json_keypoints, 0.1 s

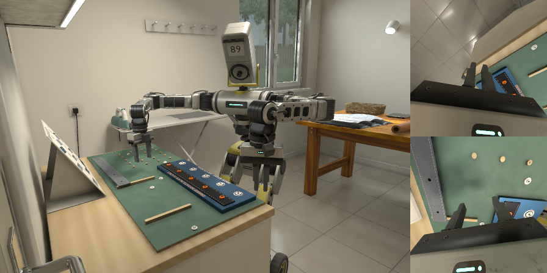R 472 -278 882, -1 1 -100, -100 -1 1, 60. L 555 335 931, 0 0 -100, 37 -93 0, 14. Base. Camera 1158 607 1245, -77 -59 -25, -60 80 -4
{"right": {"points": [472.3, -278.8, 1002.3, 511.8, -277.6, 882.1, 431.5, -278.2, 882.5]}, "left": {"points": [555.1, 335.3, 1050.9, 561.3, 319.5, 930.9, 548.8, 350.8, 930.8]}, "base": [0.0, 0.0, 0.000]}

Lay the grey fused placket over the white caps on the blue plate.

{"right": {"points": [498.2, -323.8, 1003.3, 538.4, -326.6, 883.3, 458.3, -320.9, 883.3]}, "left": {"points": [555.5, 335.2, 1050.6, 561.4, 319.3, 930.6, 549.0, 350.6, 930.6]}}
